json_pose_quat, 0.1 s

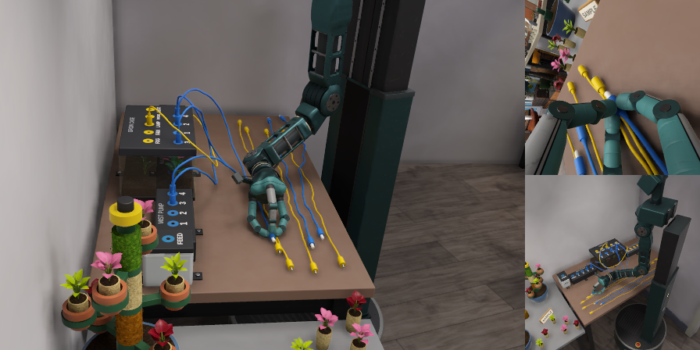R 336 256 799, 27 80 -53, -17 -50 -85, 4, tips 0 -4 146, 12 7 151, -12 7 150. Base. Camera 954 1228 1529, -46 -77 -45, -88 47 8
{"arm": {"position": [0.336, 0.256, 0.799], "rotation": [0.478, -0.863, 0.143, -0.076], "gripper": 0.004, "thumb": [0.000, -0.004, 0.146], "index": [0.012, 0.007, 0.151], "middle": [-0.012, 0.007, 0.150]}, "base": [0.000, 0.000, 0.000]}

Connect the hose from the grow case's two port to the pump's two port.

{"arm": {"position": [0.338, 0.256, 0.801], "rotation": [0.477, -0.864, 0.144, -0.078], "gripper": 0.000, "thumb": [0.000, -0.003, 0.146], "index": [-0.003, -0.002, 0.142], "middle": [0.003, -0.001, 0.142]}}
